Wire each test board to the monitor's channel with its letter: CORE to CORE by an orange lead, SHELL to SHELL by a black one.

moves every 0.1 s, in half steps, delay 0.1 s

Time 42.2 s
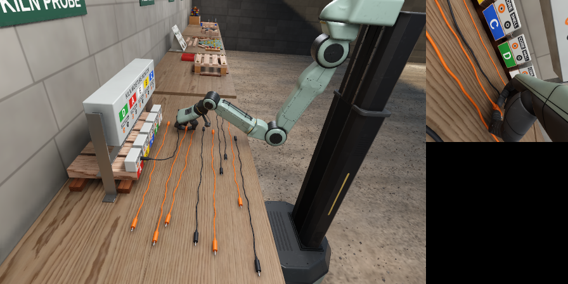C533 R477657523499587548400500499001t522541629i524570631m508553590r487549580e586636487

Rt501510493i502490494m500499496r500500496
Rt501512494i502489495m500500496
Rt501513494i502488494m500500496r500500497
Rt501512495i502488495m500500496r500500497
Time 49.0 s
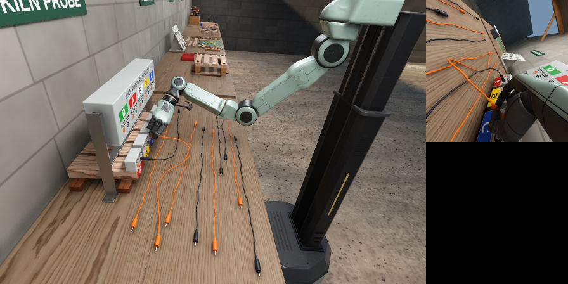C533 R446639468453587483503482402001t524541630i525568631m508554576r487552567e550615494

hold
hold
R494500500t501514493i502487493
R492500500t501500500i500499500
Rt500499500i500501500
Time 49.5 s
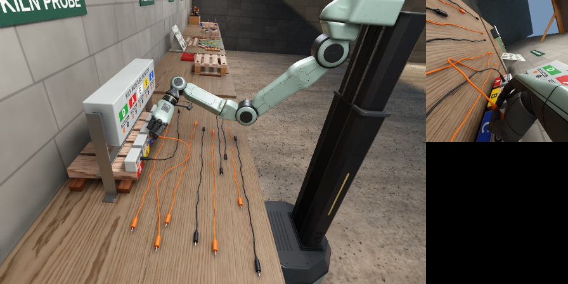C533 R446639468453586483503482402001t524541630i525568631m508554576r487552567e550614494

R496502502
R510504500t499499500i500502500
R526506499t498505498i500497499m500499514r500496513
R530508499t499511495i501491496m500499510r500497510
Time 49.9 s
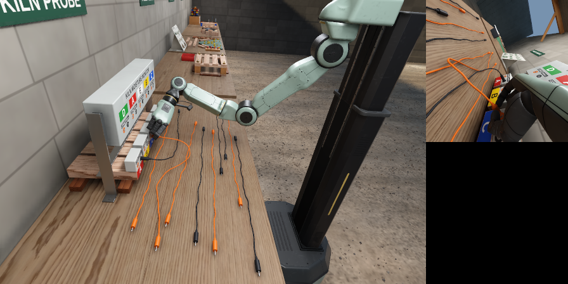C533 R447639468453586483503482402003t524540630i525570631m508554576r487552567e550615494

R526508501t500513494i501489494m500500503r500499503
R514504500t502510495m500500496r500500497
R502502500t501508496i501492496r500500497
Rt502510495i502491495m500500496r500501497
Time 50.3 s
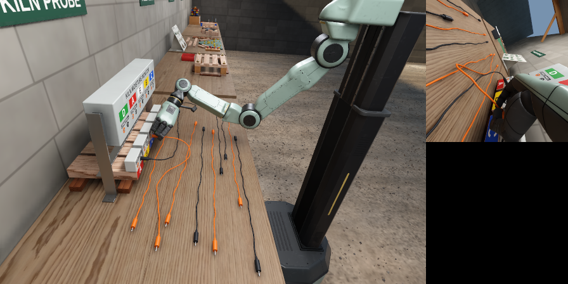C533 R451641468452586483502482402000t522546627i525565629m508553582r487549573e554619493

R498498500t501509496i502491496r500501497
R494496500t501508497i501492497m500500496r500501497
R488496498m500501497r500501497
R484498500t501510495i501490495
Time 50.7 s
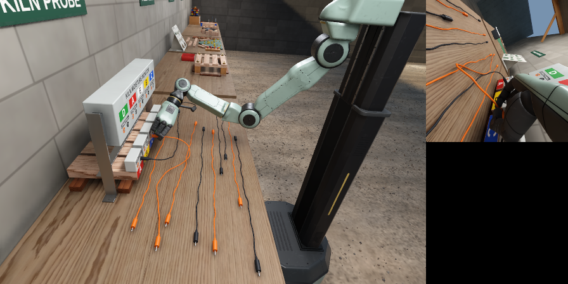C533 R451640468453586483503482402000t523546627i525565630m508553578r487550570e554618493

R480500499t501513494i502488493r500501498
R476502501t501515493i503486492m500501499
R474502501t501516492i503485491
R470502501t501518491i502483490
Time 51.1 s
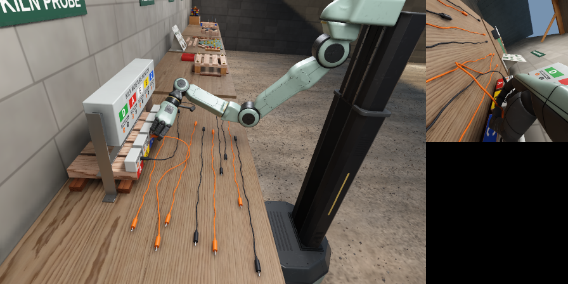C533 R450641468453587483503482402000t524547626i526565629m508554576r487551568e552617493

R468500499i503482490
R472500499t501518491
hold
hold
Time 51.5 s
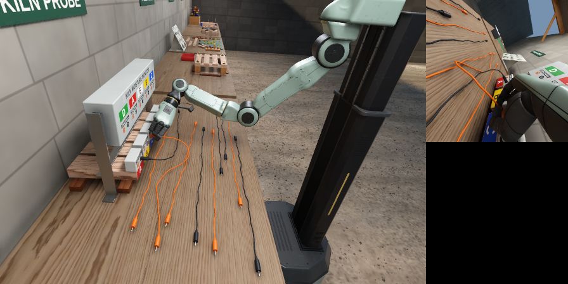C533 R448641468453586483503482402000t525547626i526565628m508554576r487551568e551616494

R482498500t500516493i502485492m500499501r500500501
R488498500t499506498i501495497m500499506r500499505
R494498500t498494502i499508501m500497510r500500508
R500498500t497489503i497512502m500499509r500498510
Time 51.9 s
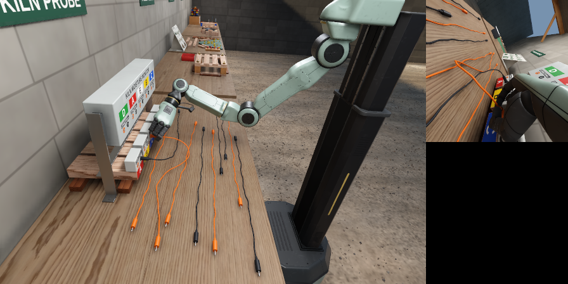C533 R448641468452586483503482402000t525547626i526565629m508553579r487550571e552616493

R502496500t497488503i497512502m500500508r500498508
R506494500t498491502i498507501
R506490500t500498500i500502500
R506490500i500499500
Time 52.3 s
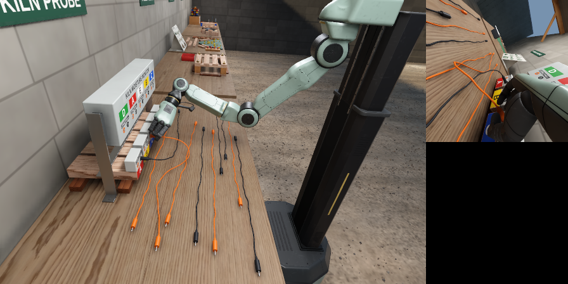C533 R449640468452586483503482402012t522534629i523578630m508552589r487548580e552617493

R508486502498502500500
R512482504496506498500t500501500
R514482510494512498500
R512486514490518498500t500501500i500498500
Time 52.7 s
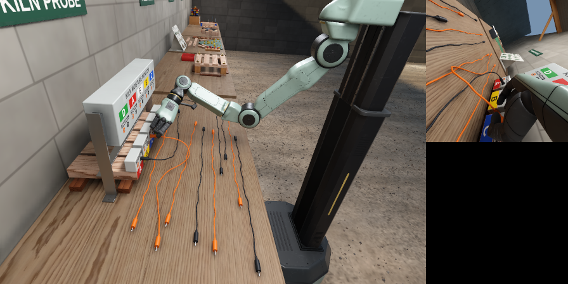C533 R451637469453586483499480402010t522536629i523577631m508553589r487548580e553618494

R507490520484524498500t500504500i501495500
R503494524482528498500
R501496528482530498500i501495500
R501498526482530498500t500502500i500495500
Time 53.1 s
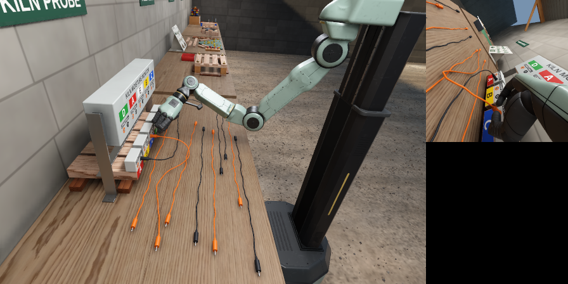C533 R452635474451585482480469407004t522539629i524572631m508553589r487548580e560622495

R503498526482530498500i500495500
R503498526482532498500t500503500i500495500
R503500526482532498500t500504500i501495500
R501500528482532498500t500504500i501495500
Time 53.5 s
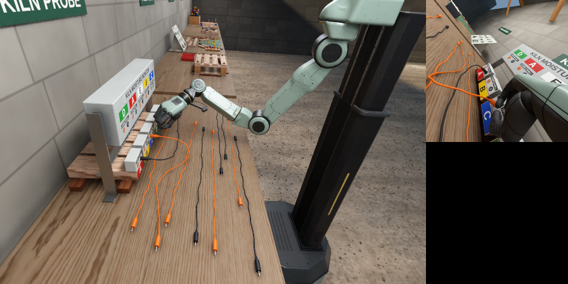C533 R453634479449584482458458420000t522542629i525566631m508553589r487548580e567627495

R501500528482532498500t500504500
R503500526482530498500t500504500
R503500526482530498500t500504500
R503500526482532498500t500505500
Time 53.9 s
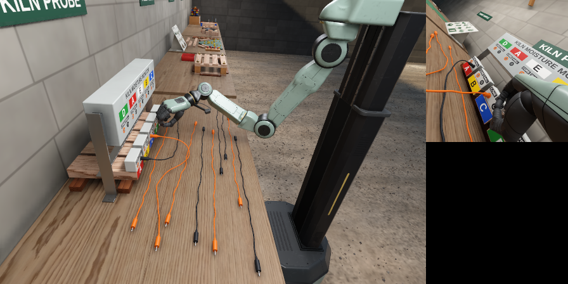C533 R453634486447583483440449439000t522546629i525563631m508553589r487548580e575631495

R503502526482532498500t501504497i501495497m500500499r500500499
R501502526482530500500t500502498i500497498m500500496r500500496
R501502526484532498500
R503502526484532498500i500498499m500500496r500500496
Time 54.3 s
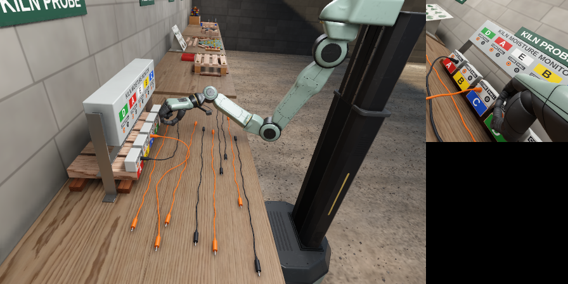C533 R454634492445582484427443463000t522547628i525562630m508553587r487548578e582634493

R503502526482530498500m500500497r500501497
R503502526482532498500m500500497
R501502526482532498500t500501499r500501498
R501504524482532498500i500499499
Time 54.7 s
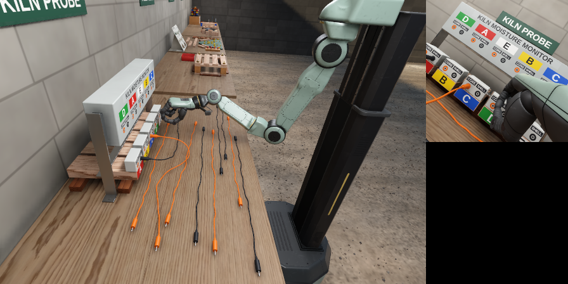C533 R454635498443581486419442490000t522547629i525562630m508553583r487549574e587636491

R501504524484532498500
R501504524484530498500t501502499
R503504526482530498500
R503504526482532498500
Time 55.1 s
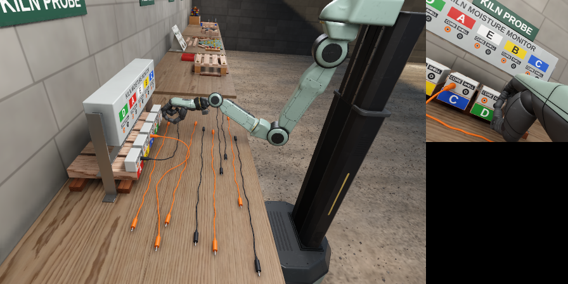C533 R455636504442581489419444517000t522547628i525562630m508553582r487550573e590637489

R501504526482532496500
R501506526482532496500
R501506526482532498500
R501506526482532498500
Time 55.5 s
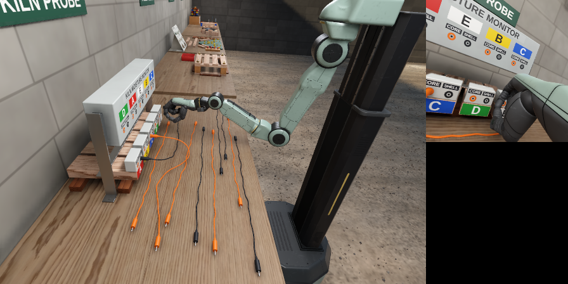C533 R455637510442581491425450544000t522547628i525562630m508553582r487550573e591637488

R501506526482532496500
R501508526482532496500
R501508526482530498500
R501508526482530498500
